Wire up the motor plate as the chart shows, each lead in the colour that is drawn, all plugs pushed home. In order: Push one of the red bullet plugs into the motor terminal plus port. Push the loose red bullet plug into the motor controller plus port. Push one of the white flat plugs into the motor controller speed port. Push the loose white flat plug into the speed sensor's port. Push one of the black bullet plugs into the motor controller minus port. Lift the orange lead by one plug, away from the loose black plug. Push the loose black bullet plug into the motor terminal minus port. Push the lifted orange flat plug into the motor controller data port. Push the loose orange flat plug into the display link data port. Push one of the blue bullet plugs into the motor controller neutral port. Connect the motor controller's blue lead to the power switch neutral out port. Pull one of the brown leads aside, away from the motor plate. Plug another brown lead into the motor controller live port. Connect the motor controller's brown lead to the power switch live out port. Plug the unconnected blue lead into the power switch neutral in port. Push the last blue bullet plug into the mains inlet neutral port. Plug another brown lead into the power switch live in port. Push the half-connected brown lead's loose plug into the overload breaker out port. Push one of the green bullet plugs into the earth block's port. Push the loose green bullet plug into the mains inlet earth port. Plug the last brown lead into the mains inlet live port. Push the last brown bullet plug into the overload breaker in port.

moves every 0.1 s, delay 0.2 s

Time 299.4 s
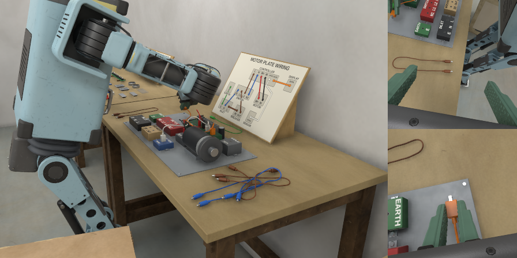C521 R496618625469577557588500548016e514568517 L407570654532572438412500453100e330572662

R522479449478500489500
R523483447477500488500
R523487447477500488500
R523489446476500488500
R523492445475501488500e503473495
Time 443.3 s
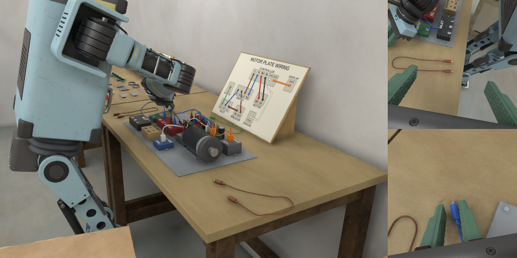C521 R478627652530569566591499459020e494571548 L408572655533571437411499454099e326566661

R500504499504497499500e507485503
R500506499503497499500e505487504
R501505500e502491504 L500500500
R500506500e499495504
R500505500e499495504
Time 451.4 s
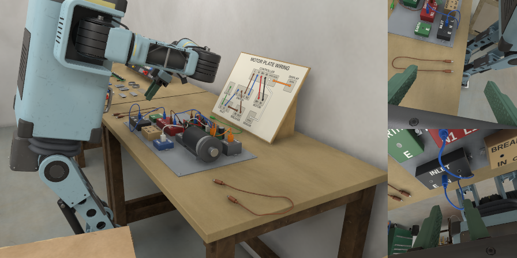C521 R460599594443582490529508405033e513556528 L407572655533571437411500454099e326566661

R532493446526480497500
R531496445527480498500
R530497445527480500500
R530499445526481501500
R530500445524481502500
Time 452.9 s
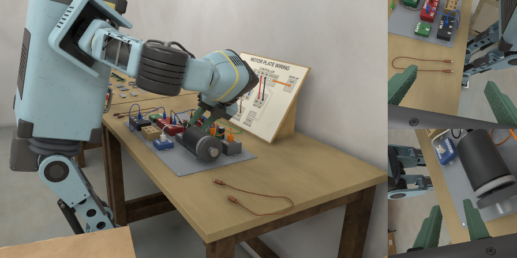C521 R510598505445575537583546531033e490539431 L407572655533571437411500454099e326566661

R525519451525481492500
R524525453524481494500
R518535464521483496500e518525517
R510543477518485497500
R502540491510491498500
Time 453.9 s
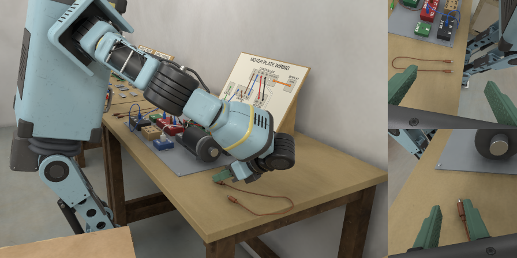C521 R524625475437558551563499578033e494552437 L407572655533571437411500454099e326565661

R500500501
R500501502
R501502504500499500500
R501503505
R501504505500499501500
R500504504500499501488
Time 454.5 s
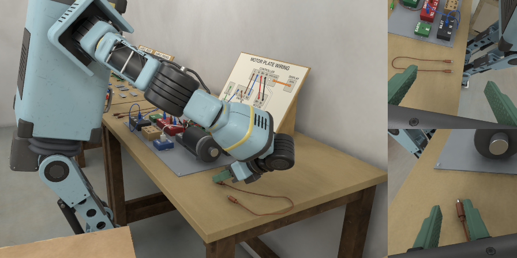C521 R524625476436558551562500578033e495552438 L407572655533571437411500454099e326565661

R500504504
R499504503
R499505502
R499505502500499500500
R498506502
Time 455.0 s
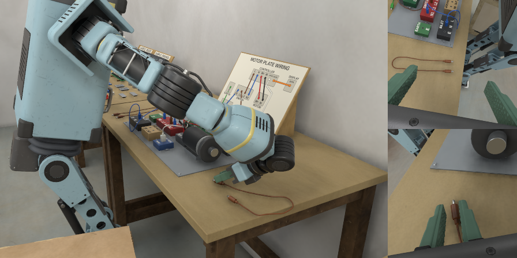C521 R525627478435558550561500579021e496554439 L408572655533571437411499454099e326565661

R499506501
R500506500
R500505500
R500505500
R500500500
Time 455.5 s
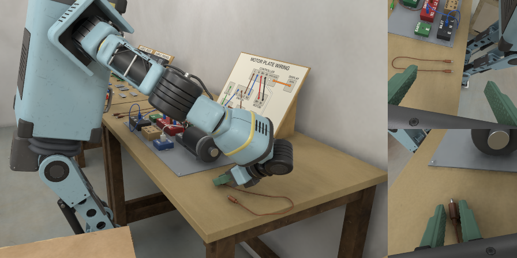C521 R524631479435558549560500580021e496556441 L408572655533571437411500454099e326565661

hold
hold
hold
hold
hold
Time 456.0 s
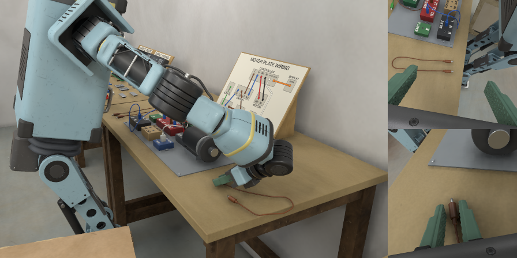C521 R524631478435558549560500580021e496556441 L408572655533571437411499454099e326565661

R500500500500500500480
hold
hold
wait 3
R500491500499500499500
R501481500499500497500
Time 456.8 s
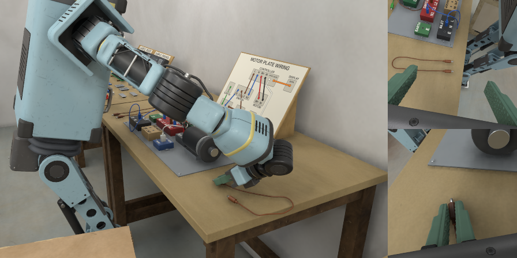C521 R524631479435558549560500580010e496556441 L408572655533571437411500454099e326565661

R502474499498499494500
R502472499497498493500
R506470499497498492500
R509469499497498490500
R509461501496498488500
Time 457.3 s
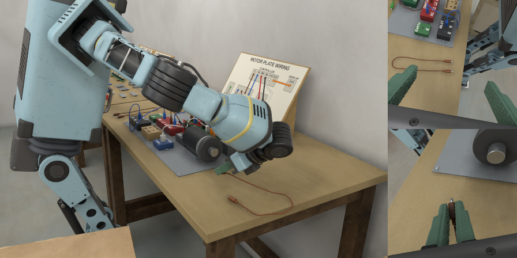C521 R525620478439564546559498581010e493548435 L407572655533571437411500454099e326565661

R507452504495498487500
R506445507495497484500
R505442509494496482500
R507441509493496481500
R509443509493496480500
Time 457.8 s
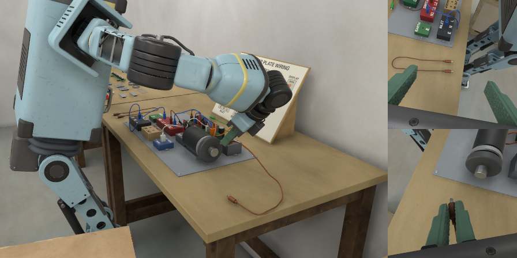C521 R529597480455581538554491584010e485534427 L408572655533571437411499454099e326565661

R510447510494497481500
R509452512495497482500
R508455514495497483500
R507456515495497483500
R508456516495497483500
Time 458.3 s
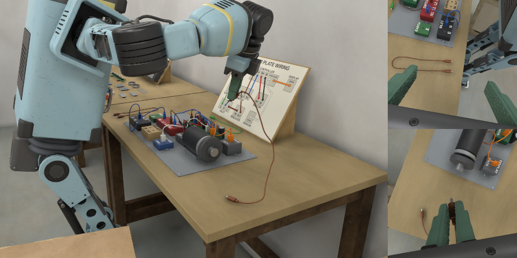C521 R533567485486596525544483588010e481528424 L407572655533571437411499454099e326565661

R509456518496497483500
R511458520497497483500e525503517
R514462522498497483500
R516466525499497484500
R516470529500496485500
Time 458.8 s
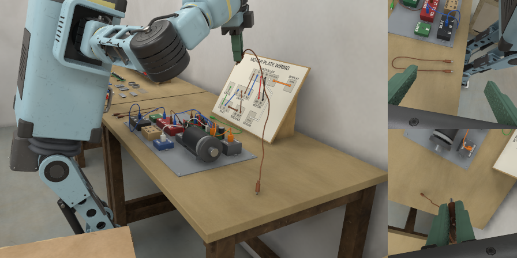C521 R538542494517597517533478592010e491530431 L408572655532571437411499454099e326565661

R515475532502496485500e519493520
R514478534503496485500e515492517
R514479537504495484500
R514481542504495484500
R512482547505495484500
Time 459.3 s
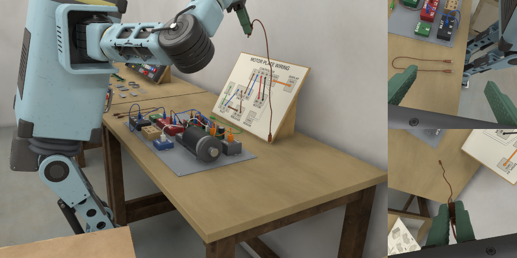C521 R546526510543588520519469593010e503528443 L408572655532571437411500454099e326566661

R509485551507494484500
R504489553509493485500
R498494554509493487500
R494498554509494489500
R492499555510494490500
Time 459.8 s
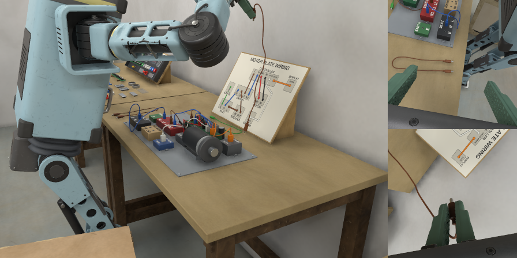C521 R551517536564569535498456590010e513528457 L408572655532571437411499454099e326566661

R489499554510493492500
R486500553509493493500
R482500552509494494500
R479501552509494495500
R477501551508494497500
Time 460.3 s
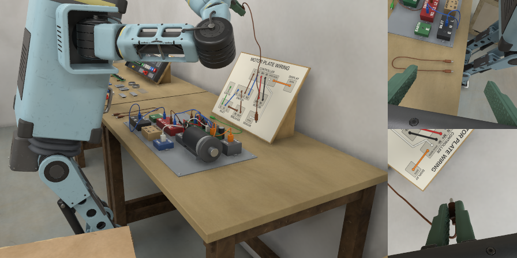C521 R546516566569550553479443580010e520532473 L408572655532571437411499454099e326566661

R476500550507494498500
R475499550507494499500
R473500549506495500500
R472501549504496502500
R472501549502496502500
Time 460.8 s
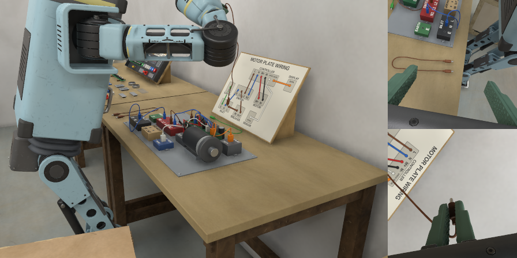C521 R533516594564537567468434568010e523535495 L408572655532571437411499454099e326566661

R472502548501496502500
R472503547500496503500
R471507547499496503500
R471511547497497503500
R472517543496498503500
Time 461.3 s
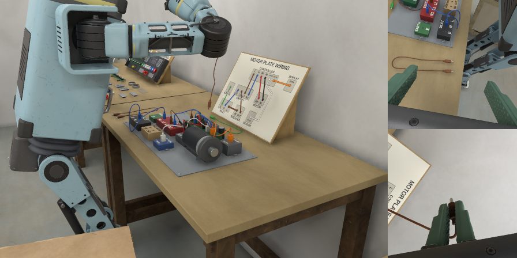C521 R518517621558537573466430563010e520532521 L408572655532571437411499454099e326566661

R473523538494498503500e480503537
R476530531492498502500e481507531
R478532524492498501500
R479535515491499501500
R479535506490499500500
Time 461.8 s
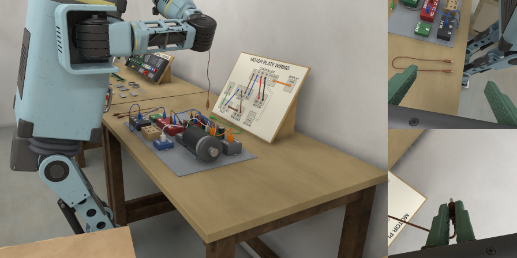C521 R503528643552547571467435568010e510532542 L408572655533571437411500454099e326565661

R480538496489498500500
R483541489489499500500
R485543481488499499500e501508499
R487543473487499498500e505503494
R489541463487499498500e509499488
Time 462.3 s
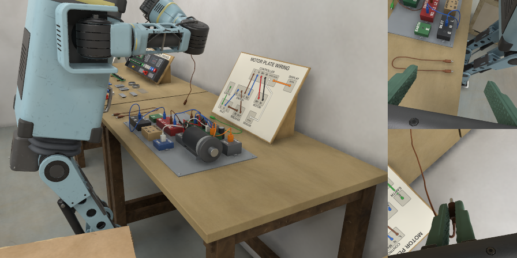C521 R492549645551560562466449579010e505537549 L407572655533571437411499454099e326565661

R489538456488499499500e512495484
R489536451488498499500e512494482
R490533452489498499500e511491484
R494519470493500499500e506492491
R499507490
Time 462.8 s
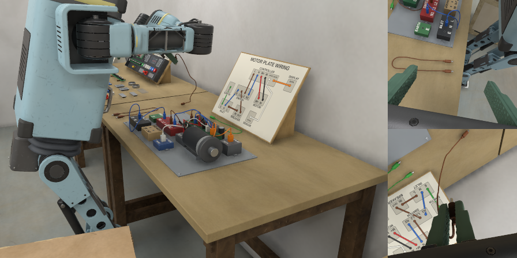C521 R485571624552571548461469587010e510536542 L408572655533571437411499454099e326566661

R500500500
hold
hold
R495516481495498500500
R490533463491496500500e505499491
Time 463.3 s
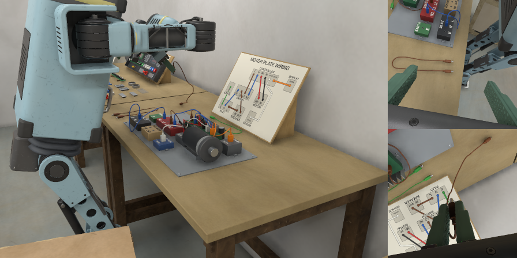C521 R484576617552573544461475589010e511535540 L408572655533571437411499454099e326565661

R490541460490497499500e504500493
R493540467490498499500
R494539472491498500500
R495535474493498500500
R495529477494498500500
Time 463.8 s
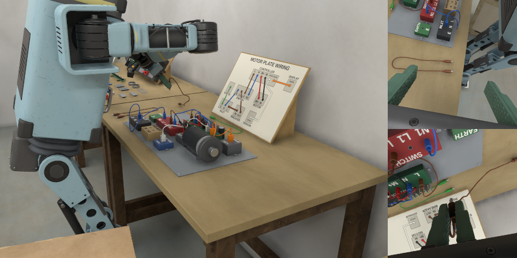C521 R480595600551579534456489589010e513539536 L407572655533571437411500454099e326565661

R495525481495499500500
R497526488495499500500
R498527495496498500500
R499523499497499500500
R500516500
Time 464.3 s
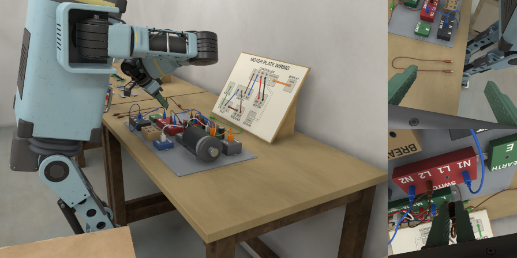C521 R478609590551581528454498589010e513545535 L407572655533571437411500454099e326565661

R500509500
hold
hold
hold
hold
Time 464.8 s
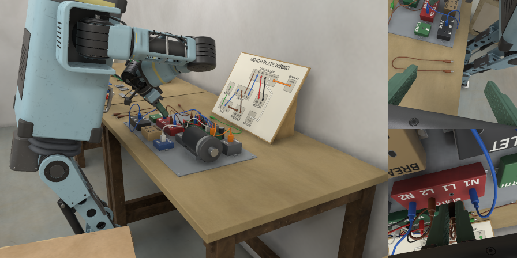C521 R478617590551582526453500588010e512549536 L408572655533571437411500454099e326565661

hold
hold
hold
R503503503
R505505505
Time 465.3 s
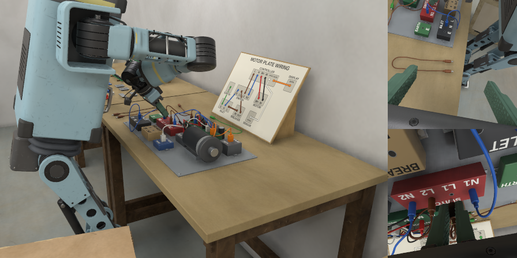C521 R478617590551582527453500588010e512548536 L408572655533571437411499454099e326565661

R503505503
R500504501
R500504500
R500503500
R500503500
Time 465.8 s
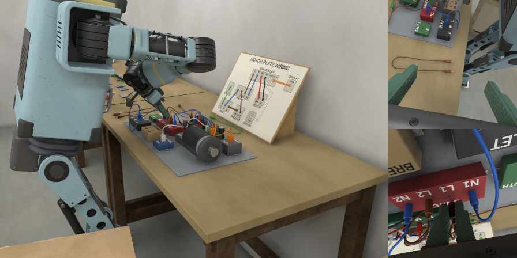C521 R479619591551582526453500588010e512549536 L408572655533571437411499454099e326565661

R500503500
hold
R500503500
hold
hold
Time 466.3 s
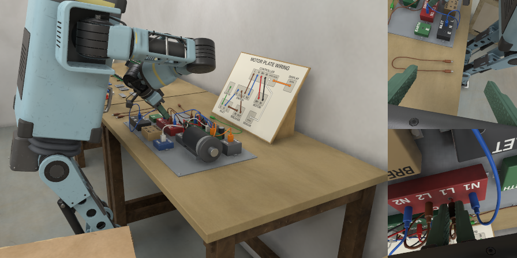C521 R479620591551582526453501588010e511550536 L407572655533571437411500454099e326565661

hold
R500503501
R500506501
R500508501
R500509500
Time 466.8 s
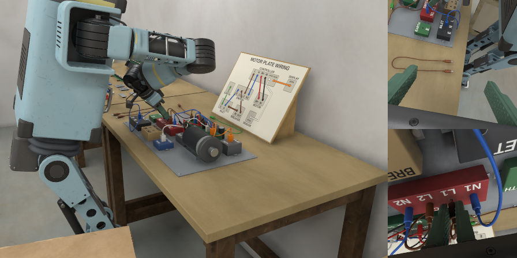C521 R479620591551582526453501589011e511550536 L407572655533571437411500454099e326565661

R500511500
R500511501
R500511501
R500514501
R501501501500500500500
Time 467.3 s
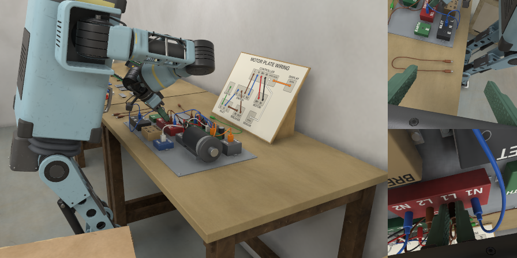C521 R479622591552581527454500589011e511551536 L407572655533571437411500454099e326565661

R500500501499499502500
hold
hold
hold
hold
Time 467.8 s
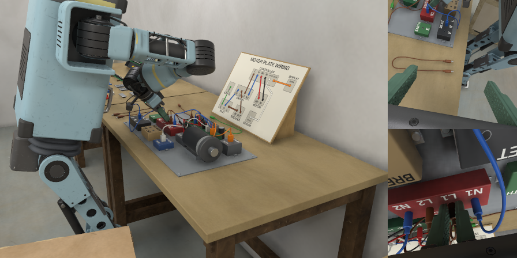C521 R479622591551582526453501588011e511551536 L408572655533571437411499454099e326565661

R500500501500500501511
hold
R500500500500500501500
R497488498
R494471496500500500511
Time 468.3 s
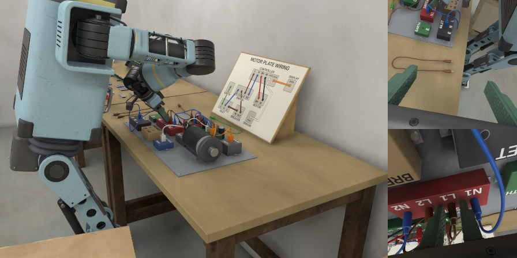C521 R479622591551582527453500588022e511551536 L408572655533571437411500454099e326565661

R490456496501501502500
R488449496502503504500e504467502
R493456508506509510500e504470498
R498471526512516518500e506490490
R503484536516520523500
